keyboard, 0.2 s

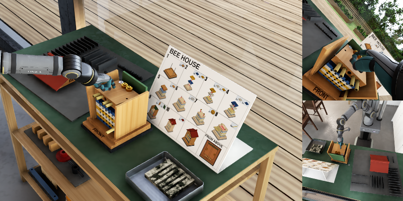R -160 954 1292, 7 99 7, 76 -10 64, 0, tips 28 66 79, 23 91 102, 5 34 53. Base. Camera 1131, 0 60 80, 100 -1 0

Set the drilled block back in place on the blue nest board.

> d9 f1 w20 index 1 1 0
